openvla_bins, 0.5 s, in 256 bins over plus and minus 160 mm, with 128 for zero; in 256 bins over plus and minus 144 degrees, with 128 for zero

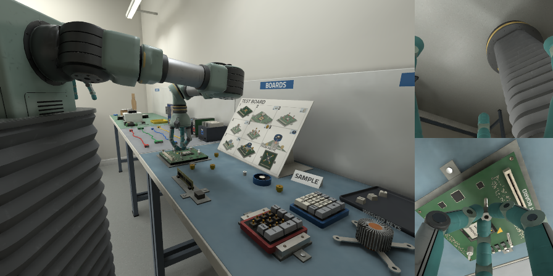R -113 39 883, 1 98 22, -86 -10 50, 7, tips 0 -9 146, 12 7 146, -10 6 146. L -554 -171 844, 1 98 22, 100 0 -1, 142, tips 0 82 147, 71 -41 147, -71 -41 147. Base. Camera 300, -1 -97 -22

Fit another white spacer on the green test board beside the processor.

128 137 130 128 128 128 0 128 128 128 128 128 128 128 128 128 128 128 128 128 128 128 255 128 128 128 128 128 128 128 128 128 128 128 128
